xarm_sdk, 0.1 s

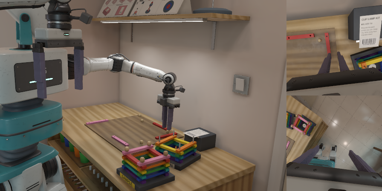R 356 -110 405, 0 0 -100, 0 -100 0, 128. L 363 625 81, -1 0 -100, 92 -40 0, 27. Base. Camera 925 -667 572, -47 85 -23, 87 49 3
right.set_servo_cartesian([356.0, -109.6, 405.5, -179.9, 0.0, 0.0])
right.set_gripper_position(850)
left.set_servo_cartesian([362.8, 625.3, 80.5, -179.8, 0.4, 66.4])
left.set_gripper_position(179)
base.move(0.0, 0.0, 0.0)

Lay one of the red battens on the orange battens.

right.set_servo_cartesian([356.1, -109.8, 405.4, -180.0, 0.0, 0.0])
left.set_servo_cartesian([351.8, 650.8, 57.9, -179.9, -0.1, 64.8])
